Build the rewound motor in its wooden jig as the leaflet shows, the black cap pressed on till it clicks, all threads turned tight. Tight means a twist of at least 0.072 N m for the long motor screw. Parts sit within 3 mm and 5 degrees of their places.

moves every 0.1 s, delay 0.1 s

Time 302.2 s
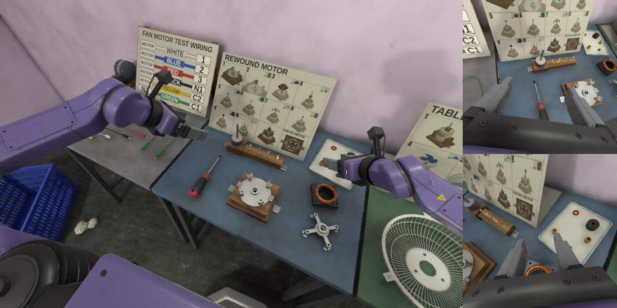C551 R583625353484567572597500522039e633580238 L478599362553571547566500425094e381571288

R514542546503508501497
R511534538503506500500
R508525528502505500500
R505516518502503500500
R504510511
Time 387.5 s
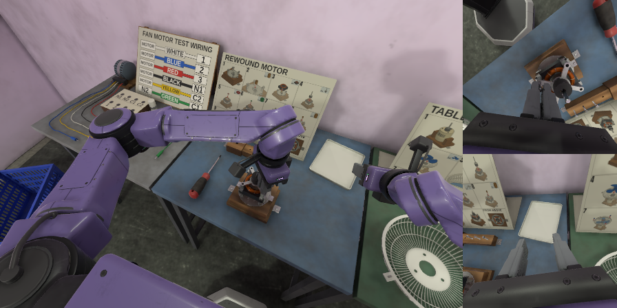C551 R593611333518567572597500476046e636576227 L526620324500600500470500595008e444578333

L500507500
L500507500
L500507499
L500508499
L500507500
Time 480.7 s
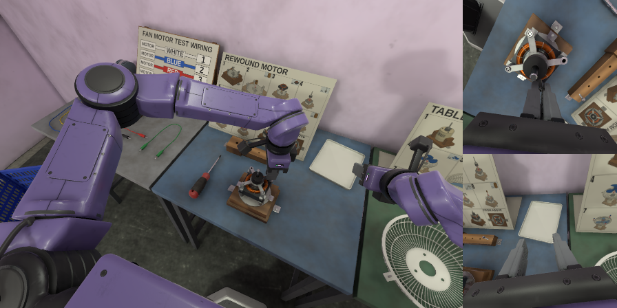C551 R593610333518567572597500476046e636576227 L533626338500600500513500599008e451552332

L500500500500577500500
L500499500500577500500
L500499500500577500500
L500499500500577500500
L500499500500577500500
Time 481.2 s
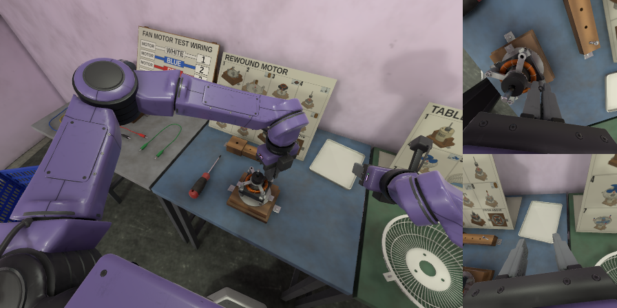C551 R593610333518567572597500476046e636576227 L533626338500600500594500533008e452550331

L500499500500577500500
L500499500500577500500
L500499500500577500500
L500499500500577500500
L500499500500577500500
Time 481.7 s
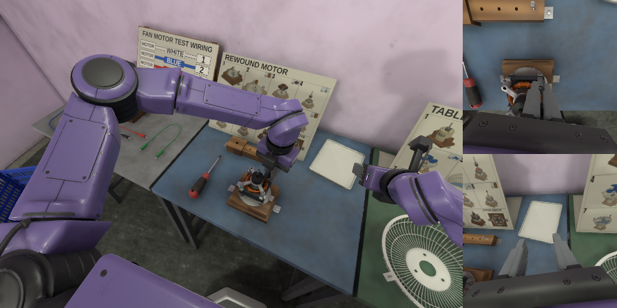C551 R593610333518567572597500476046e636576227 L533626338500600500572500430008e453548330

L500499500500577500500
L500499500499578500500
L500499500499578500500
L500499500500577500500
L500499500500577499500
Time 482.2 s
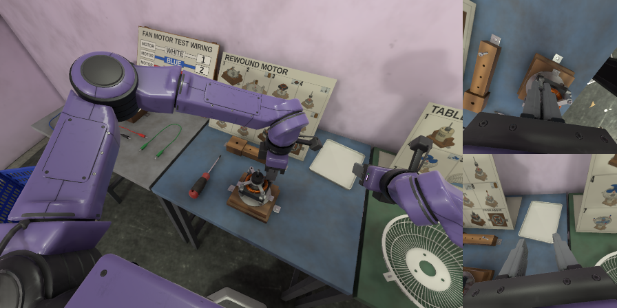C551 R593610333518567572597500476046e636576227 L533626338500600500469500405008e453547330

L500499500500577499500
L500499500500577500500
L500499500500577500500
L500499500500577500500
L500499500500577500500
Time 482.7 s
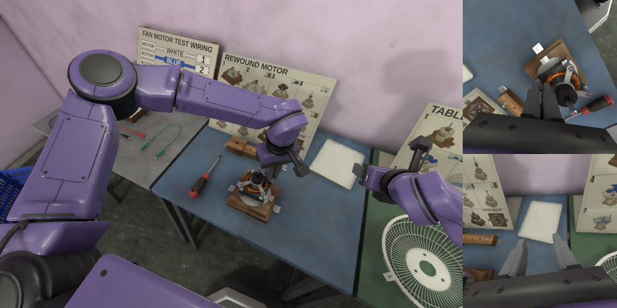C551 R593610333518567572597500476046e636576227 L533626338500600500401500485008e453546329

L500499500500573500500
L500499500500553500500
L500499500500529500510
L500499500500510500509
hold
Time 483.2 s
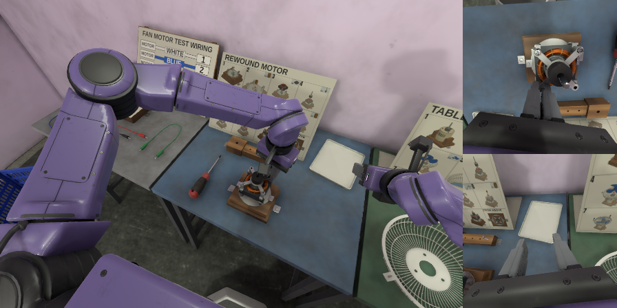C551 R593610333518567572597500476046e636576227 L533626338500600500426500567009e453546329

hold
hold
hold
L500500500500476500500
L500500500500452500500
L500500500500432500500
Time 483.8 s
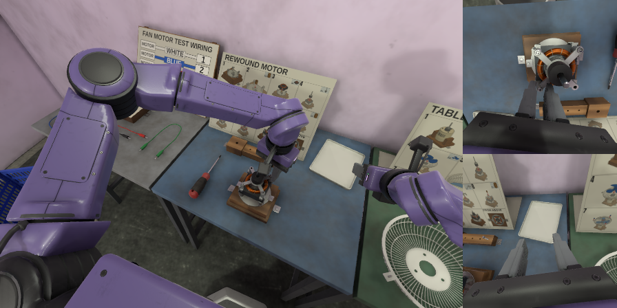C551 R593610333518567572597500476046e636576227 L533626338500600500420500560017e453546329

L499500500500426500500
L499500500500424500500
L500500500500424500500
L500500500500424500500
L500500500500424500500
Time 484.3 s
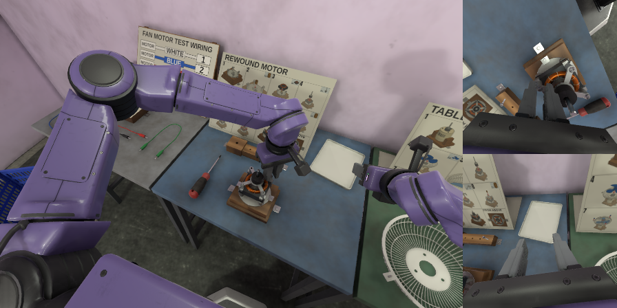C551 R593610333518567572597500476046e636576227 L533626338500600500409500459017e453547330

L500500500500424500500
L500500500500424500500
L500500500500424500500
L500500500500424500500
L500500500500424500500
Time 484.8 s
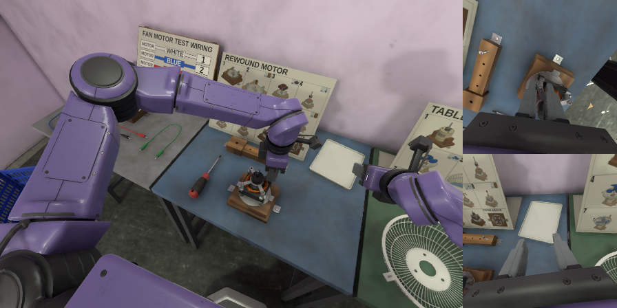C551 R593610333518567572597500476046e636576227 L533626338500600500494500400017e453548330

L500500500500424500500
L500500500500424500500
L500500500500428501483e500500500
L500500500500448501500
hold
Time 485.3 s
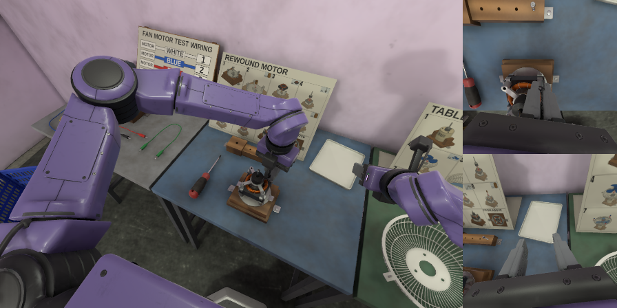C551 R593610333518567572597500476046e636576227 L533626338500600500585500447008e452549331

L500500500500490500500
L500500500500502500500
L500500500500522500500
L500500500500545500500
L500500500500562500500
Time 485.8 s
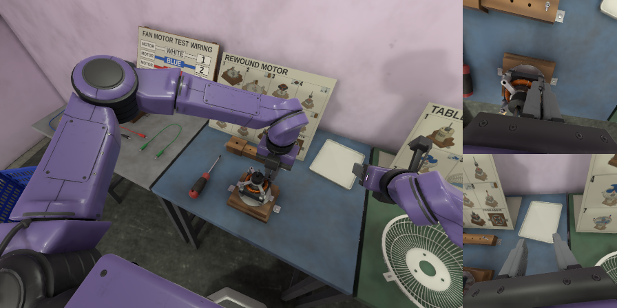C551 R593610333518567572597500476046e636576227 L533626338500600500586500450008e453549330

L499500500500569499500
L499501500500570499500
L499501500500570499500
L499501500500570500500
L499501500500571500500
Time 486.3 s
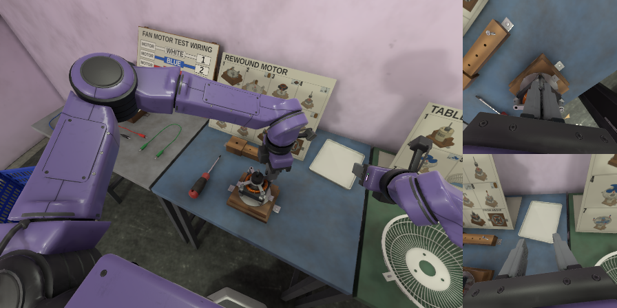C551 R593610333518567572597500476046e635576227 L533626338500600500507500400008e452548330

L499501500500571500500
L499501500500571500500
L499501501500570500500
L499501501500570500500
L500501501500571500500
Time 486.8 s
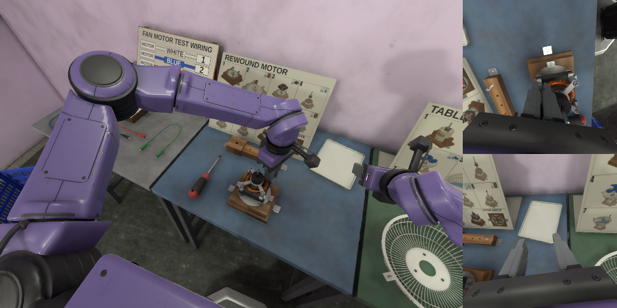C551 R593610333518567572597500476046e635576227 L533626338500600500419500442008e453547330

L500501501500571500500
L500501501500571500500
L500501501500568500500
L500501501500554500500
L500501501500536500500
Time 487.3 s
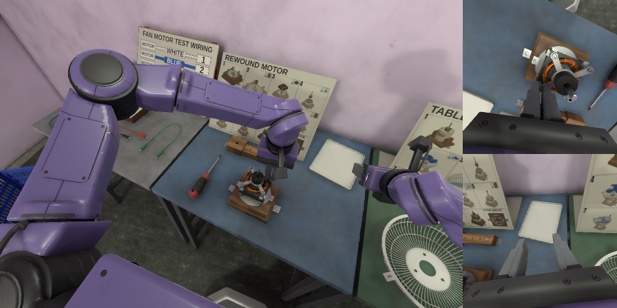C551 R593610333518567572597500476046e636576227 L533626338500600500407500537008e454546330

L500501501500519500500
hold
hold
hold
hold
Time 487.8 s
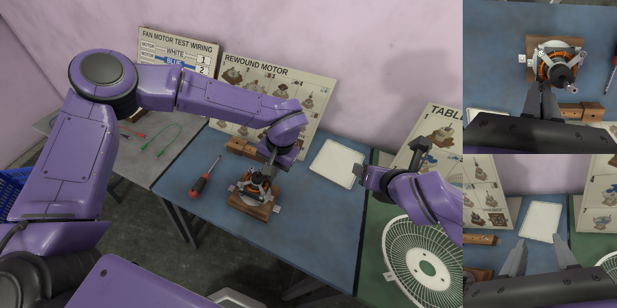C551 R593610333518567572597500476046e636576227 L533626338500600500419500558008e454546330

L500501501500499500510
hold
hold
hold
L501495501
L502484504
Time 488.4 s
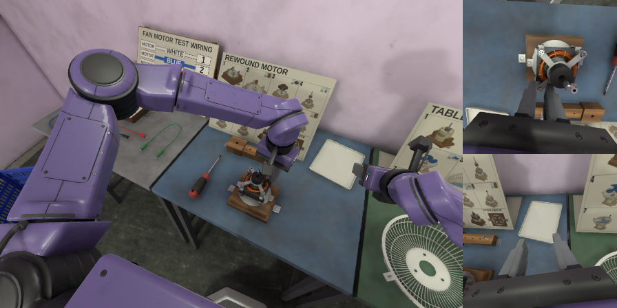C551 R593610333518567572597500476046e636576227 L533626338499600500418500558018e454546330

L506482514500487499500
L512491530501464500500
L517505542501442500503
L519515547500430500500
L518519543500426500500
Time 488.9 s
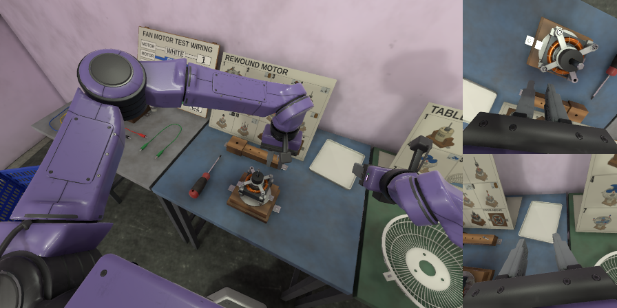C551 R593610333518567572597500476046e636576227 L537623348500600500402500520021e457546329

L515519537500424500500
L512519530501424500500
L510518526501424500500
L509518524501424500500
L509518523501424500500
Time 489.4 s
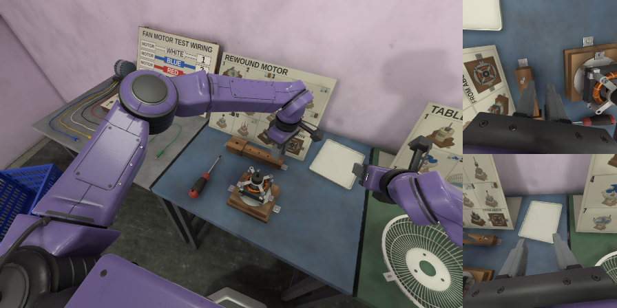C551 R593610333518567572597500476046e636576227 L543631362499600499436499423021e468555330

L508517522501424500500
L508515519501425500500
L506511515501425500500
L504507508501424500500
L502503503501424500500
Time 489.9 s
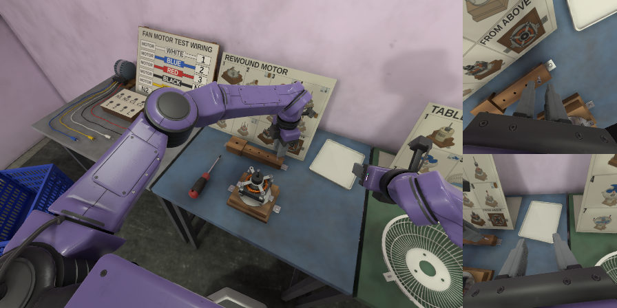C551 R593610333518567572597500476046e635576227 L546637370500600499538499408021e475562328

L500501501501424500500e501497499
L500500500501425500500
L500499500500425500500
L500500500500438500500
L500500500500460500500
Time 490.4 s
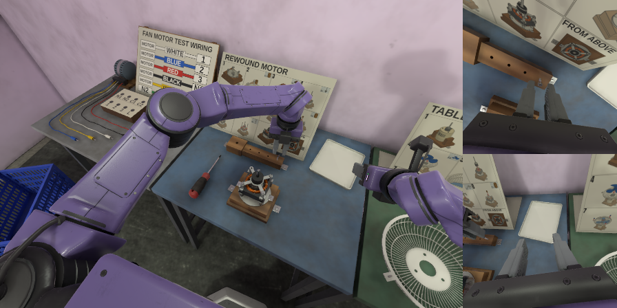C551 R593610333518567572597500476046e635576227 L546637371500600500600500491021e476562328

hold
hold
hold
hold
L500506500500500500497
L500512500
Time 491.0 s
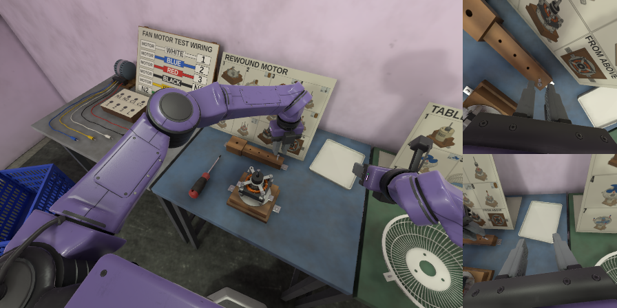C551 R593610333518567572597500476046e636576227 L546637371500600500599500515021e476562328

L500516500
L500514500
L500509500
hold
hold
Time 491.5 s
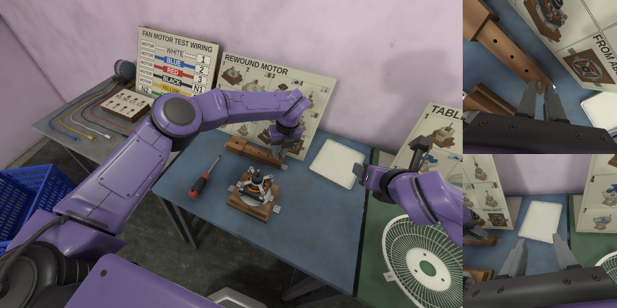C551 R593610333518567572597500476046e635576227 L546642370500600500599500515018e477565328

L499500500500501500482
hold
hold
hold
hold
hold
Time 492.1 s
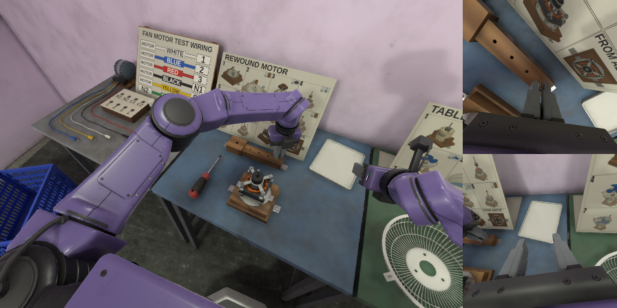C551 R593610333518567572597500476046e636576227 L546643371500600500599500514008e477565328

L500488500
L500476500
L500462500
L499457498500496500500
L490456490499477500500
L480459481499454500500
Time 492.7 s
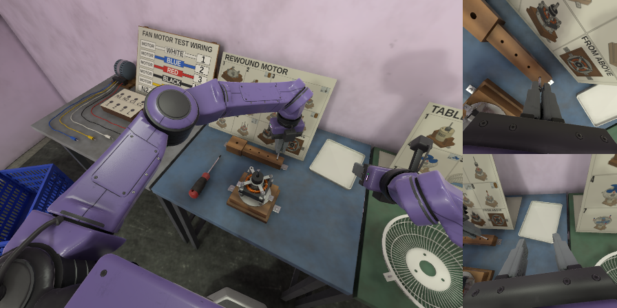C551 R593610333518567572597500476046e636576227 L546633370500600500599500515008e475560328

L468465471499437500500
L461469464499430500500
L458472461499429501500
L458473460499428501500
L458474460499428501500
